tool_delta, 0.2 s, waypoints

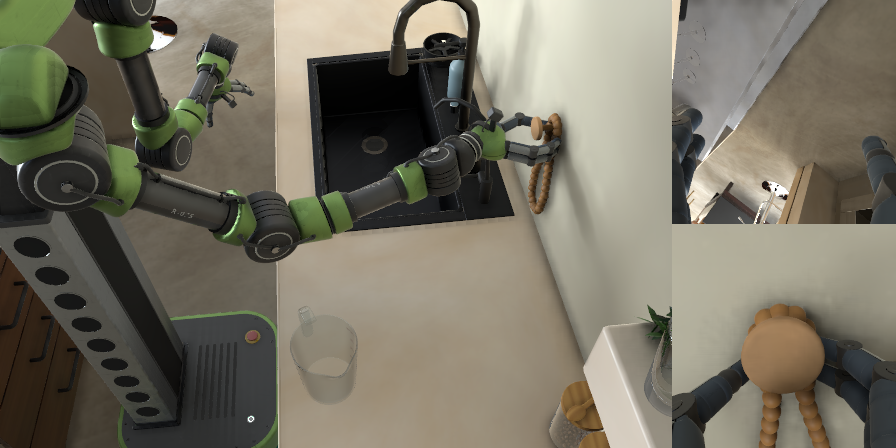R 358 866 930, 100 0 5, 5 0 -100, 44, tips 0 -30 145, 12 31 146, -12 30 146. L -391 1170 1446, 11 90 41, -78 34 -53, 126, tips 0 75 145, 12 -74 147, -12 -74 147. Camera 1979, -5 77 64, 100 7 0

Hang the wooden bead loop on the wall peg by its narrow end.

R500500500500500500501t500499500i500502500m500502500 L500500500
